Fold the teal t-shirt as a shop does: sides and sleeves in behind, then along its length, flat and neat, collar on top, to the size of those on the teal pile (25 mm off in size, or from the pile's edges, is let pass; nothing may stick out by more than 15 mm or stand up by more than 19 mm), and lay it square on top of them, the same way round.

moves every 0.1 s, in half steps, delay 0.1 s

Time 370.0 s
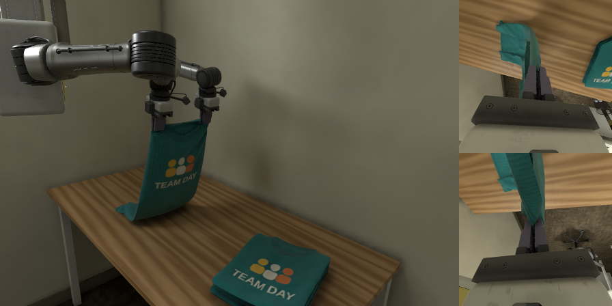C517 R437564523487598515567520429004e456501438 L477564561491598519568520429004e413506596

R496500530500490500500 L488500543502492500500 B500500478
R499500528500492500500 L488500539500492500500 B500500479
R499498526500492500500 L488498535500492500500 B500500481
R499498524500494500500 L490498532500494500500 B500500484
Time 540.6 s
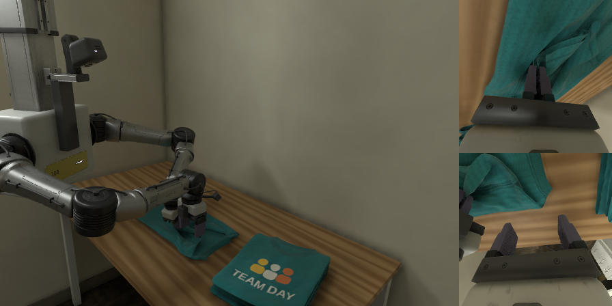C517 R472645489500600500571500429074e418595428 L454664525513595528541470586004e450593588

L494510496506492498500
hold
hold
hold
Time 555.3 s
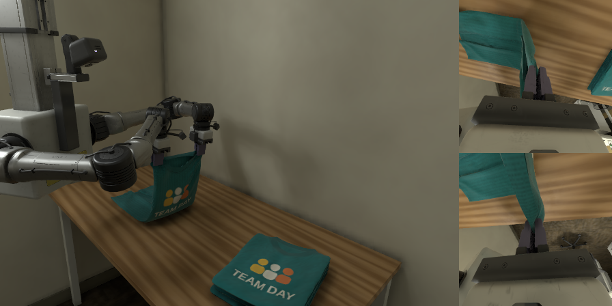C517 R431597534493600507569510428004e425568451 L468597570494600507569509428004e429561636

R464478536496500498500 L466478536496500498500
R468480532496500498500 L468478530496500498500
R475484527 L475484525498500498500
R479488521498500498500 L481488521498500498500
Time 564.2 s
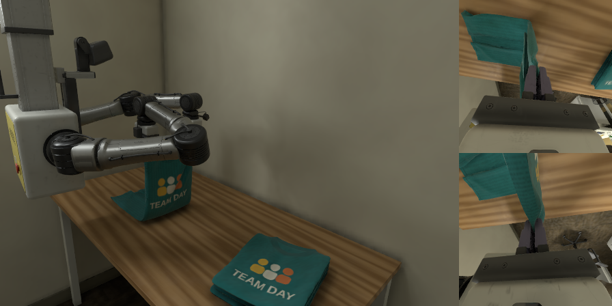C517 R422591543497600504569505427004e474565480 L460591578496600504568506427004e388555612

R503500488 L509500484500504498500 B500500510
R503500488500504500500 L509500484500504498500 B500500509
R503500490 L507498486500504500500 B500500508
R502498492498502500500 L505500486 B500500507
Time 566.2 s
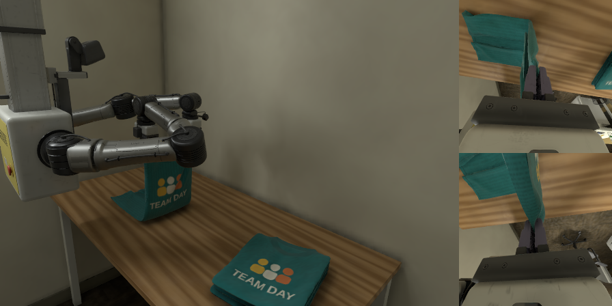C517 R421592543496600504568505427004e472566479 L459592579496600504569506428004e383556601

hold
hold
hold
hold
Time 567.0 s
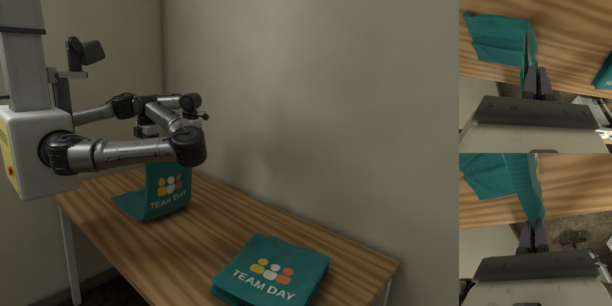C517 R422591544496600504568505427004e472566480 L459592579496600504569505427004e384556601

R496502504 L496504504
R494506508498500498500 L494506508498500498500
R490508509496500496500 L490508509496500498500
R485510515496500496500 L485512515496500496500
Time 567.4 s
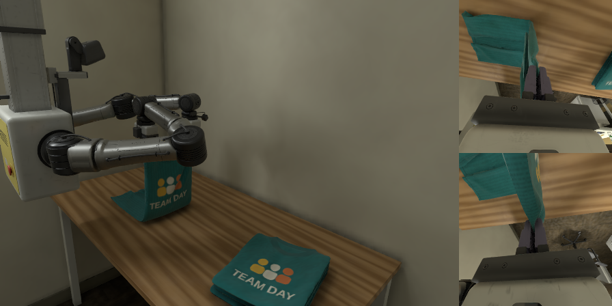C517 R420592545498600502568503427004e472566483 L458593581497600503569504427004e382557605

R481512519496500496500 L483516517496500496500
R479514521494500496500 L479520521494500494500
R475516525492500494500 L475522525492500494500
R471520529492500494500e489482558 L471526529490500493500
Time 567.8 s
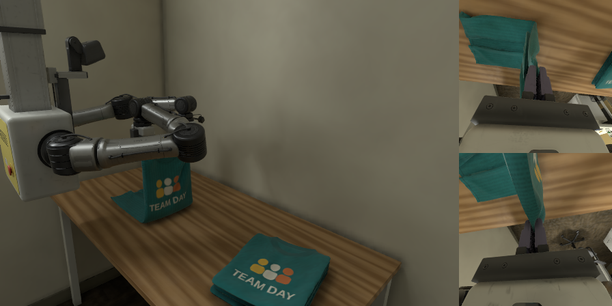C517 R416595549501600498568498427004e471565492 L454597585502600499569498427004e377560615

R466524532492500492500e485470561 L468528530490500493500
R466524532492500492500e481478567 L468530530490500491500
R466526532492500492500e481488567 L468530530492500492500
R468528532492500492500e479498567 L468532532492500492500
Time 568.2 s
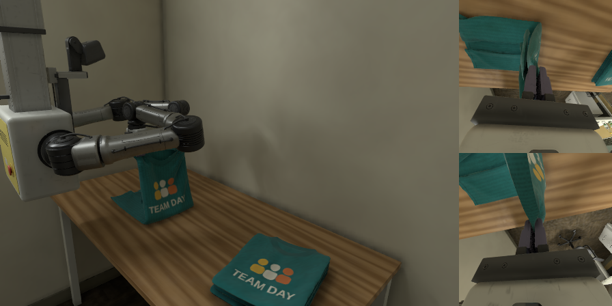C517 R409601556507599492568489428004e467561506 L447603591507599493568490428004e369565627

R468528532492500492500 L468532532490500491500
R466528532492500494500 L468532532492500494500
R466530532492500496500 L468532530492500494500e458518540
R468532532494500496500e471494557 L471532529494502494500e456520534
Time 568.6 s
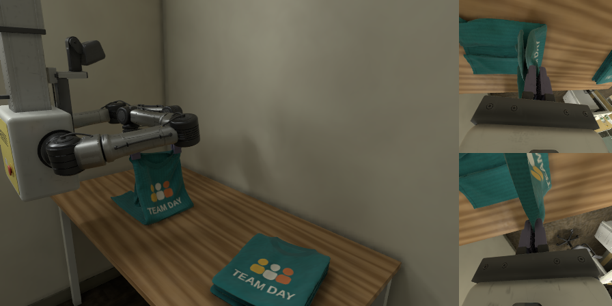C517 R401608564512598486567481428004e462562520 L439611599513598486568481429004e360570637

R468532532494500494500e467480554 L470532531494502494500e458526534
R468532532494500494500e465486554 L470534531492502496500e458528534
R468536530494500494500 L470536531492500496500
R468536530494500494500 L471534529494500494500
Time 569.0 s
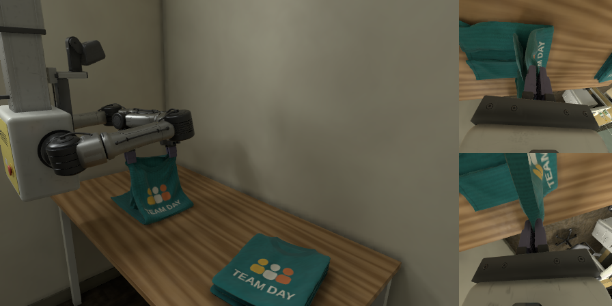C517 R395615571517597482566475429004e455561532 L433618605516597482566475429004e351576644

R470536531494502494500 L471534529494500494500
R470536531494502494500 L471534529494500494500
R470538531494500494500 L472536531492500494500
R468538530494500496500 L472536529492502494500
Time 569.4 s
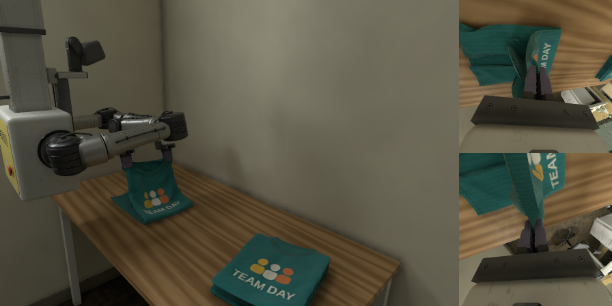C517 R388623577521595477564469430004e447565542 L427625611521595477565469430004e342582649

R470540531494500496500 L472538529494502494500
R470540531494500496500 L472538529494502496500
R472540529494500496500 L472538529494500496500
R472540529496502496500 L472538529494500496500
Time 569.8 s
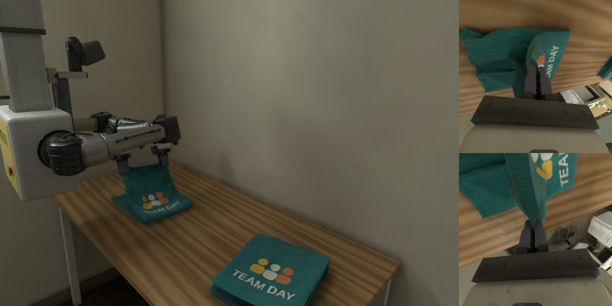C517 R383631583524593473563464431004e439571551 L422632616524594474563465431004e333588652

R472540529496502496500 L473538527496500496500
R473540527496500496500 L473538527496500496500
R473540527496500496500 L475538527496500496500e462516508
R473540527496500496500 L474538529494502496500e466516506
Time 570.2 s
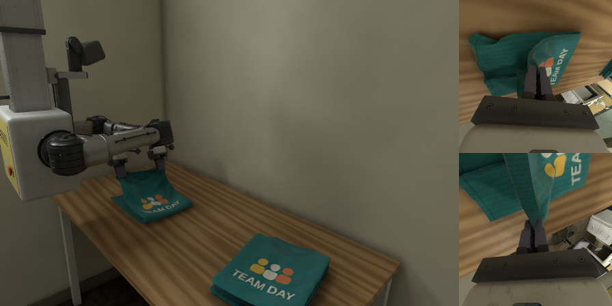C517 R377639589526592470561460432004e430576557 L416640622526592471562461432004e325593654

R475540527496500496500 L474540529494502496500
R475542527496500496500 L475540527496500496500
R475540527496500496500 L475538525496500496500
R475538523496500496500 L477536525496500496500
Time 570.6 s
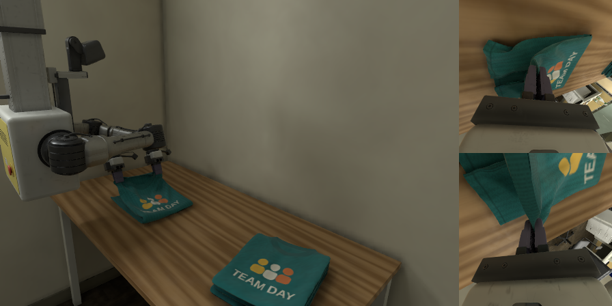C517 R371649595529590467560456433004e421582562 L410650628529590467560456433004e317597655

R479534521496500496500 L479532523496500496500
R483530519 L481528519496500496500
R485524517498502498500e472530509 L485524515
R487518511498502498500e480522505 L489520511498500498500
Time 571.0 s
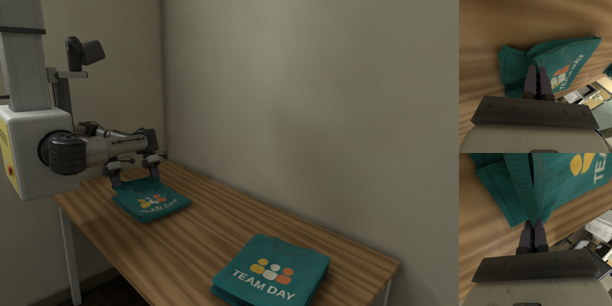C517 R368654599531588465559453434004e413588565 L407655632531588465559453434004e312601655

R491514510498500498500 L491514510
R496510508 L494508508
R496506504 L496504506
R498504502 L498504502
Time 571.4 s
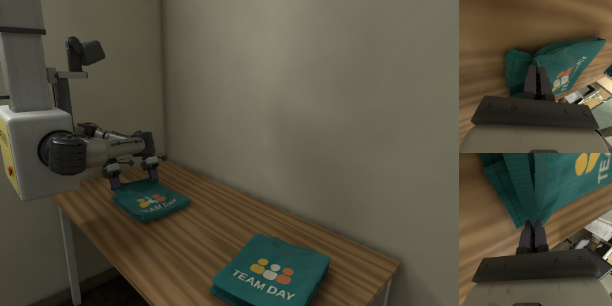C517 R366657600532588464558452434004e411590566 L405657634531588465559453434004e311602655

L500502500
R500500500
hold
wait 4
R500504500 L500504500
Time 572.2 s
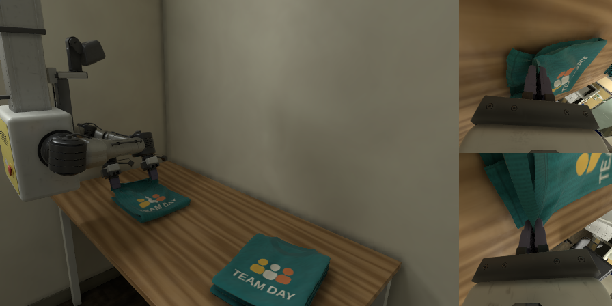C517 R366657600532588464558452434004e410590566 L405657634531588465559453434004e311602655

R500508500504500502500 L500508500502500502500
R502516498508500506500 L500516500506500506500
R502522498509498510500 L500520500512498509500
R502528498511498513500 L500526500513498511500
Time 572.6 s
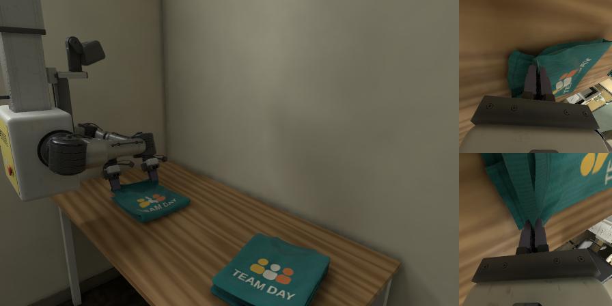C517 R367661600527591470561459432004e413592565 L405661634527591470561459432004e312602654

R502530498513498513500 L500528500513498513500e524494497
R502530496515498513500 L500530500513498515500
R504528498515498513500 L500528500515498513500
R502528498513498513500 L498528500513498513500
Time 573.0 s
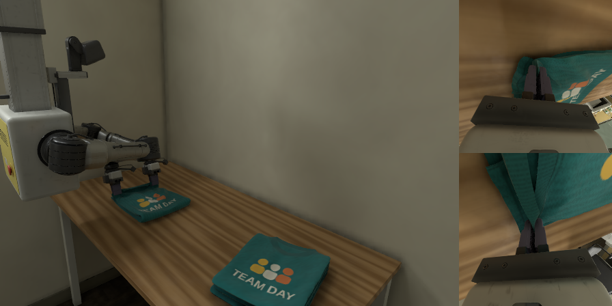C517 R367666600520596479565471430004e419595561 L405666634520596478565471430004e318602654

R502526498511498511500 L498524500513498511500
R500518498510498509500 L498518500510498509500
R500512498508500506510 L500514498508498506510
R500508498509500510500 L498512500511498511500
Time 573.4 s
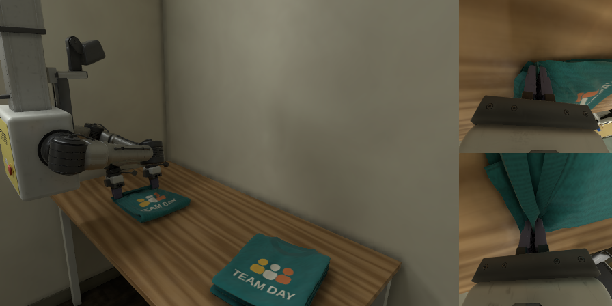C517 R367670599513598487567481428004e422597559 L405669634514598486567481429005e321602653

R500506500515500517522 L496510500517500517522
R498506502519500519500 L496508500519500519500
R496506504521500519536 L496500504519500519523
R492500508519500517500e527508479 L492498508517500519500
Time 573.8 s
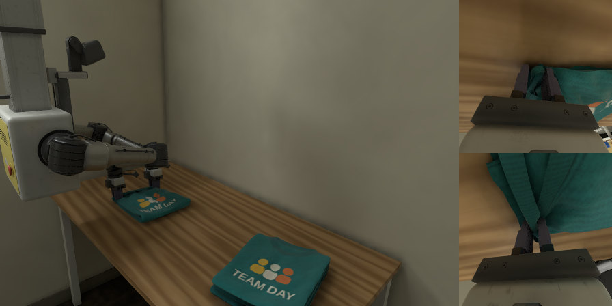C517 R367670600500600500569500427027e429600554 L404670635500600500569500427039e327600652

R491498510515500515529e519506485 L491498510517500517517
R491498510511500511500e508504492 L490500509511500511500
R490500509508500506518e500504498 L490500509506500506509
R488500509 L487500511
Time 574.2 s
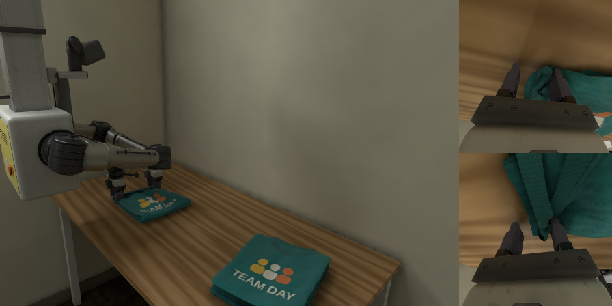C517 R365669602494600507568510428058e431600552 L402670636493600507568509428058e330598651

R488502509 L487502511
R490502507496500498500 L490504509498500496500
R492504506490500493500 L492504508492500492500
R494506504485500487500 L494506504487500487500
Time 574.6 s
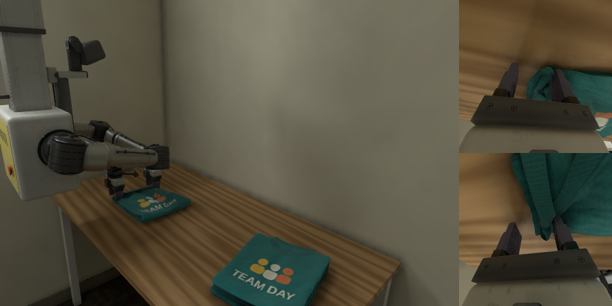C517 R363670604497600503569504427059e428600555 L401670638497600503569504427058e327598652

R496508502483500483500 L496508504483500483500
R498508502481500483500 L498510500481500481500
R500508500483500483500 L498510500483500483500
R498506500489500489500 L500506500489500489500
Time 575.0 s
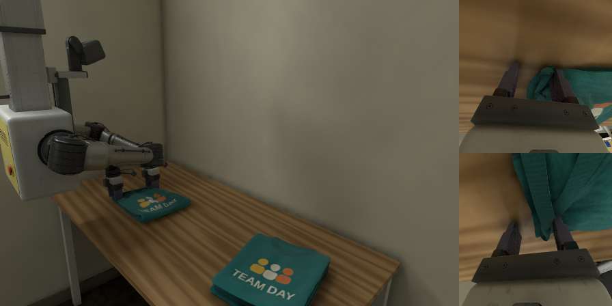C517 R363671604510599490568486428059e420600560 L400671638509599490568487428058e319601653

hold
hold
hold
hold
hold
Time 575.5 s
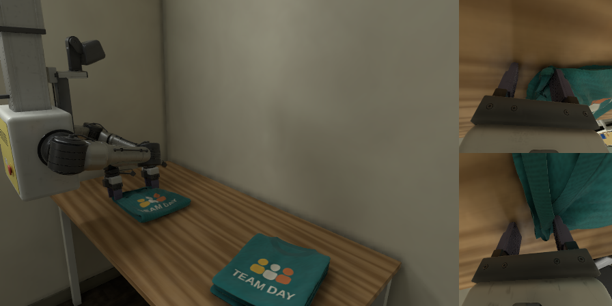C517 R363671604510599489568485428059e418600560 L400671639510599490568486428058e318601654

R502502498500500500496 L502504498498500500496
R504502494498500498500 L504504496498500498500
R506502494 L504504492498500496500
R506502492496500498496 L507504490496500496496
R506502492496500496500 L509504488494500496500
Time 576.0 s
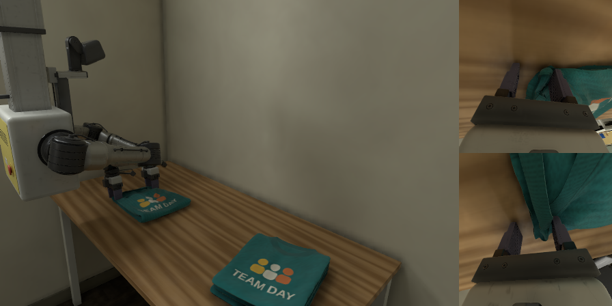C517 R363671604511599488568484428051e419600560 L401671638511599489568484428051e318602653

R506502492496500496496 L509504490494500496496
R509502490494500496500 L509504488494502494500
R509502490494500494496 L509504488494502494496
R509502490492500494500 L509506488492500494500
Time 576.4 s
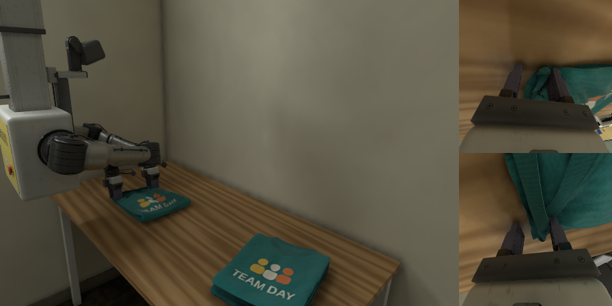C517 R364671603515598485567479429044e418599561 L402671637514598485567479429043e318602653

R509502490492500492496 L509504488490500491496e496500502
R509504488490500491500e488492509 L511506487491500490500e494504500
R511504487489500489496e484494509 L513506485489502489496
R513504485487500487500e482496509 L513506485487502487500
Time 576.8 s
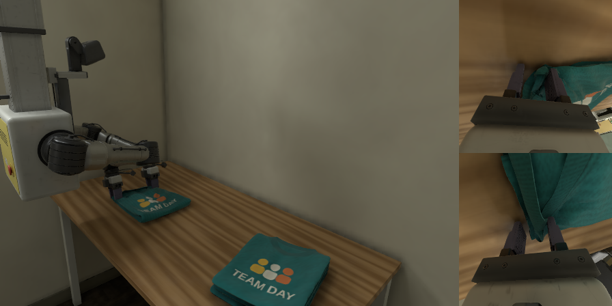C517 R365671602520596479566471430036e415598562 L402671637519596480566472431036e316603654

R511504487485500485496 L513506485485500485496
R513506485487500487500 L515508483485500485500
R513506485491498490496 L513508483489500489496
R513506485 L513508481492502494500
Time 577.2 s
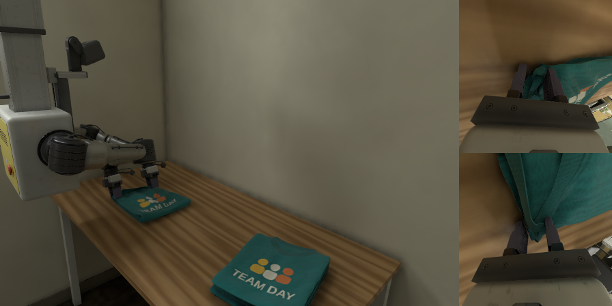C517 R365670602526593473563462432029e412598564 L403670636526593473564462433029e313605653

R513504485496500496496 L513508483496502496496
hold
R506504492498500498496 L509506488498502498496
L507506490
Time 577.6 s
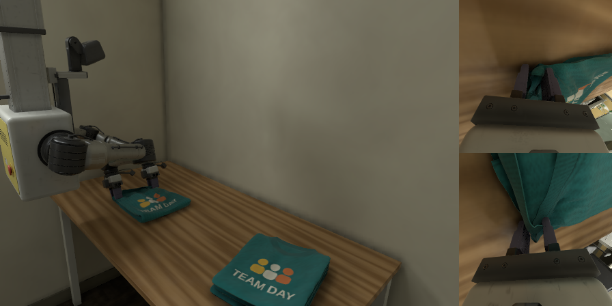C517 R367671600528592471563460433021e412598564 L404670635527592471563461433023e313605653

R502502496498500500496 L504506492498500498496
hold
R500502498500500500496 L502504496498500498496
hold
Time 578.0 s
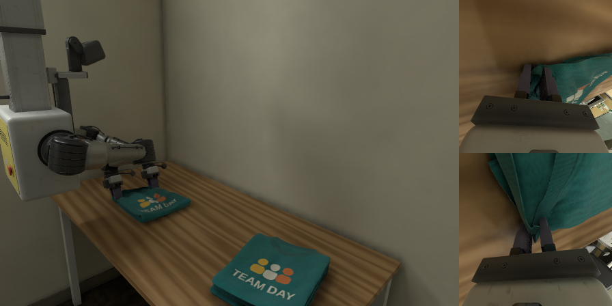C517 R367671600528591470563459434014e411598564 L404671634528592471563460433015e313606653

R502502496500500500496 L502502498500500500496
hold
R502502498500500500497 L500502498500500500497
hold
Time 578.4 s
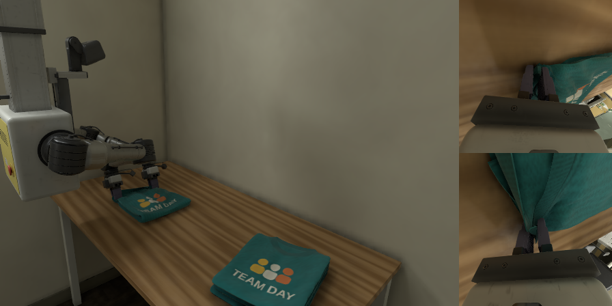C517 R367670600528591470563459434009e412598564 L405671634528591470563459434011e313606653

R500504498500500500497 L498502500500500500497
R500504498
L498504500
R500502498 L498500500
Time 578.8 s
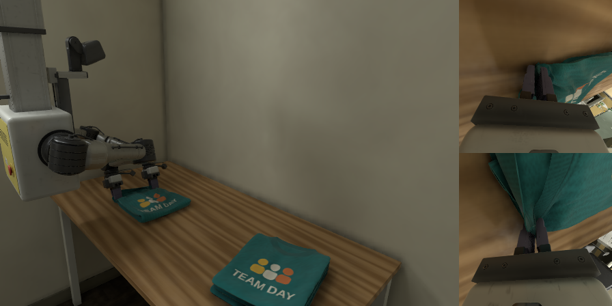C517 R367670600528591470562459434008e411598564 L405671634528591470563459434008e313606653

R500496498 L498496500502500500497
R500484498 L498484500
R500470498 L498472500
R500462500 L502460500
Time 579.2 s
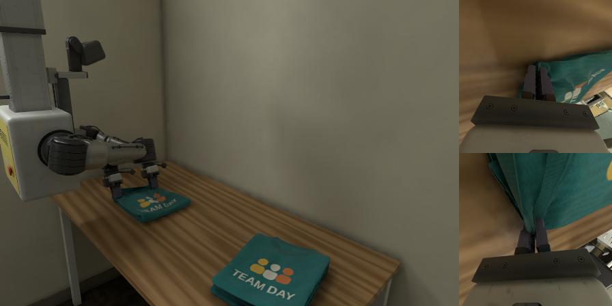C517 R367666599528591470563459434007e413596564 L404666634528591471563459433006e313604654

R500458500502500500497 L502456500
R500458500 L502456500
R502458498 L502458500
R502466498 L500466500
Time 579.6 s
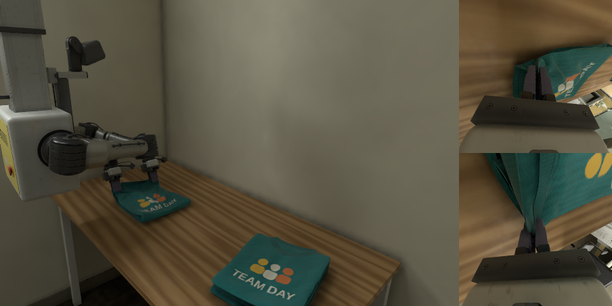C517 R368657599528592471563460433006e415591564 L405657634528591471562460433006e312600655

R500476500 L500476500
R500488500 L500488500
R500496500
hold
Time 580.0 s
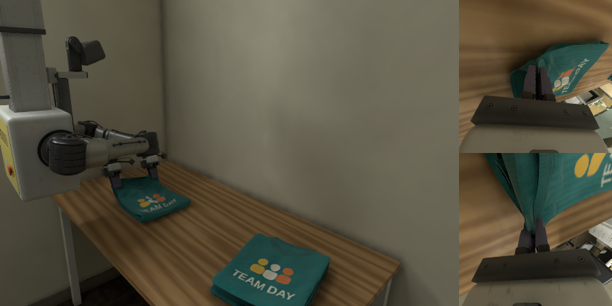C517 R368655599528591471563460433006e416589564 L405655634528591471563459433006e312599655

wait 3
L500500500498500500492
R500494500 L500494498
R502488498 L502488498500500500500
R504476496 L504476498502500502500
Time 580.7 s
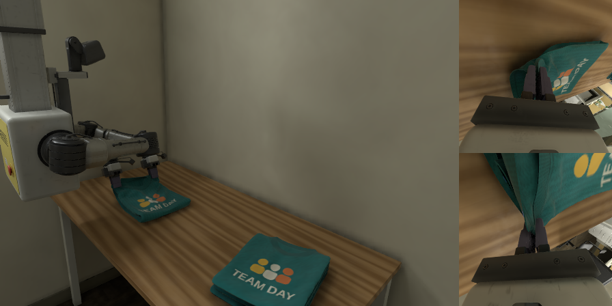C517 R368654599528591471563460433006e416588564 L405654633528591470563459434005e312599655

R506464494500500502500 L506464494502500502500
R509450490502500502500 L510450491502500502500
R511440487502500502500 L513442489502500502500
R513436483502500502500 L517434485502500502500
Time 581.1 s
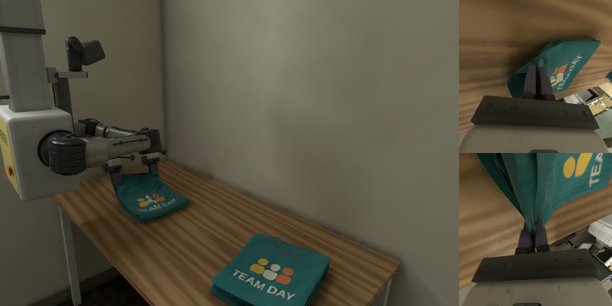C517 R369646597527592472563461433006e421583562 L407646632527592472563461433005e314594656

R517434483502500502500 L519434483502500502500
R521436479504500502500 L521436479504500504500
R523438475504500504500e539446476 L523438475506500504500e520482501
R528442471506500504500e539432472 L528440471506500504500e542466496
